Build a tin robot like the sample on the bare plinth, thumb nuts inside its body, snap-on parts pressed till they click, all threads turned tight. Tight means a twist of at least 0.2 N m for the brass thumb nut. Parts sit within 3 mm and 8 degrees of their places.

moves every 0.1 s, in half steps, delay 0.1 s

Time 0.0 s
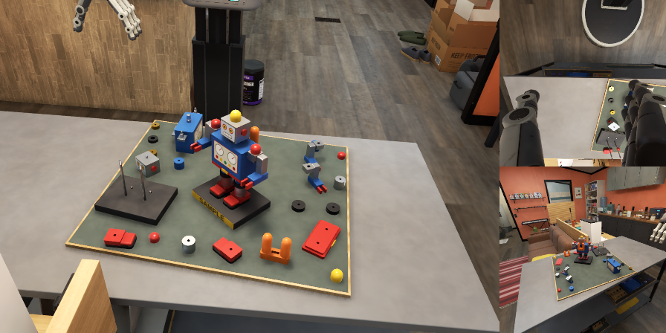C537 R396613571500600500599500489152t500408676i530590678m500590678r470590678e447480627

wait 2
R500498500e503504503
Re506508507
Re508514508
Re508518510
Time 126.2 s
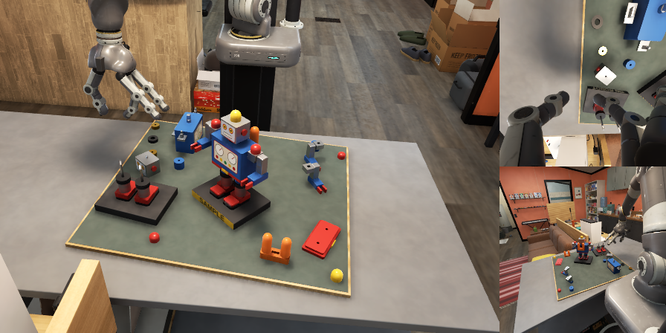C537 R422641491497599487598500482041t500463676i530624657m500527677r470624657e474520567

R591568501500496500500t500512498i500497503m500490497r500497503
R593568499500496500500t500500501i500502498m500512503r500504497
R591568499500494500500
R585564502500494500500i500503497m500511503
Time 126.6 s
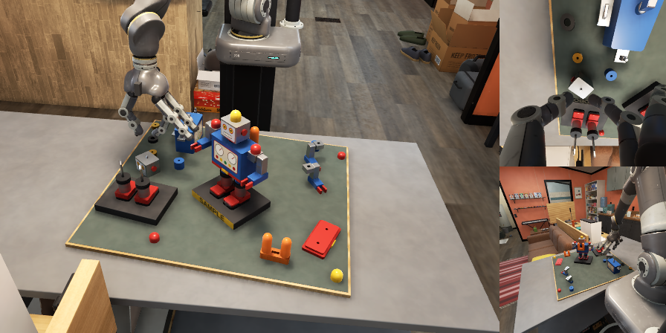C537 R442657491498599487599500486029t500471675i530622660m500523676r470624658e479520564

R575558502i500504496
R559544500498496498500
R538528500
R520514501
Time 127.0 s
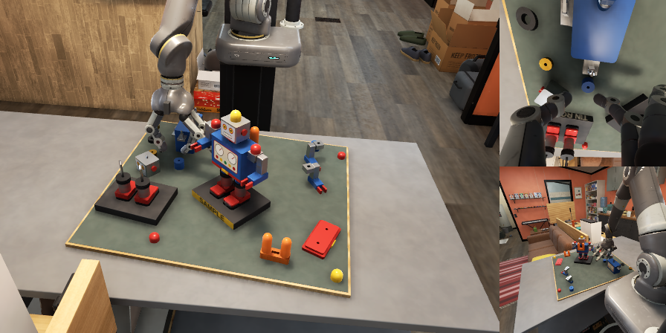C537 R457668491498599486599500489039t500468675i530622660m500530678r470625657e482522558

R508506501
hold
hold
hold
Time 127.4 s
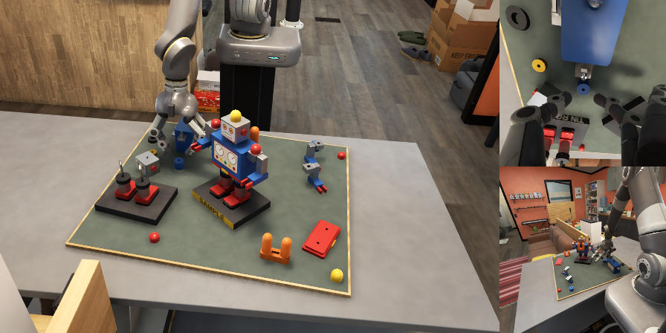C537 R459669491499599486599500489039t500468675i530622660m500530678r470625657e483523557

hold
hold
R500506500
R502514500
R502524498502500502500
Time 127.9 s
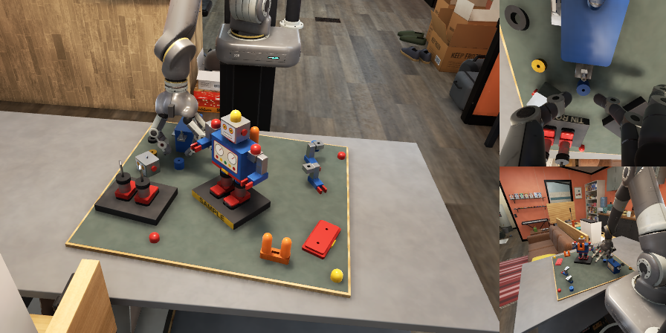C537 R459670491499599486599500489039t500468675i530622660m500530678r470625657e482523557

R502532498
R502532498500500500500i500505496
R500528500
R500520500i500503497
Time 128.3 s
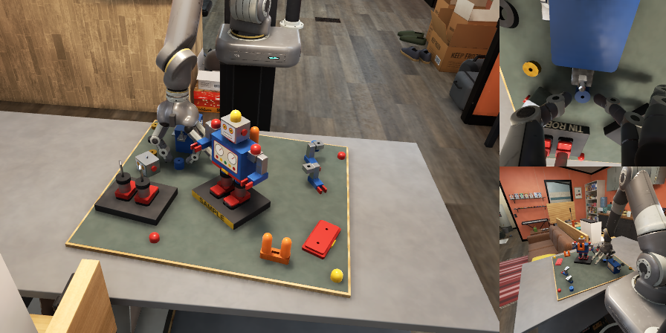C537 R459677491498599487599500489039t500468675i530624658m500530678r470625657e481526553

R502512500
R500506500i500499500
R500502502
hold
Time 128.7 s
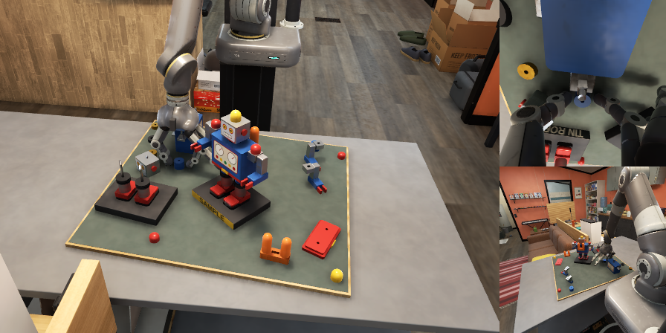C537 R459679491498599486599500489039t500468675i530624657m500530678r470625657e480528551

Ri500501500
Ri500500501
Ri500500501
Rt500504500m500495500
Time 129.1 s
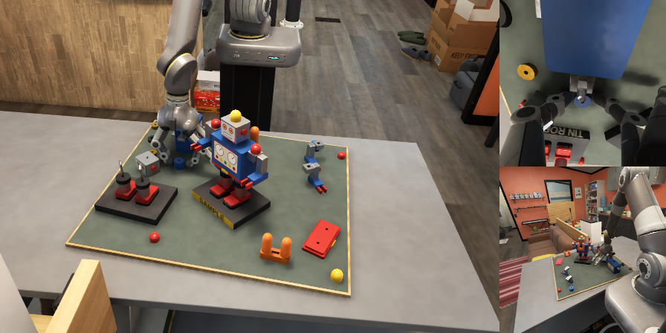C537 R459679491498599486599500489039t500468675i530625656m500530678r470625657e480528551

hold
Rm500495500
Rt500504501m500495500
Rt500504501m500495500
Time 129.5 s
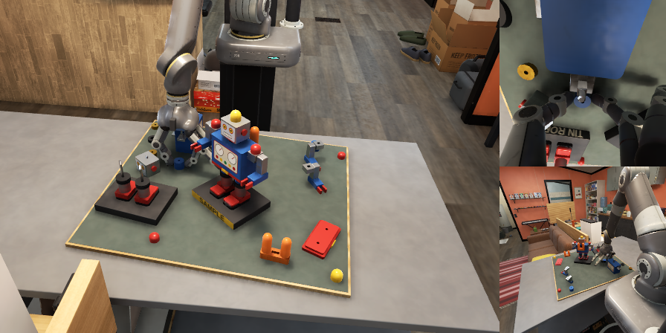C537 R459679491498599486599500489031t500472675i530623658m500526678r470625657e480528551

Rt500504500m500495500
Rt500501500m500499500
Rt500505498i500500499m500493497r500499501
Rt500509497i500496503m500486495r500495504
Rt500513495i500493506m500481492r500491508
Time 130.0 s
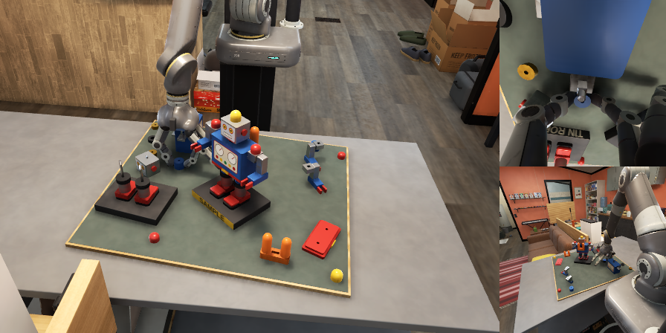C537 R459679491498599486599500489026t500474676i530623659m500523678r470625657e480528551

Rt500512496i500493506m500482493
Rt500512496i500494504m500481493r500492506
Ri500495504r500492506
Ri500495503r500492506
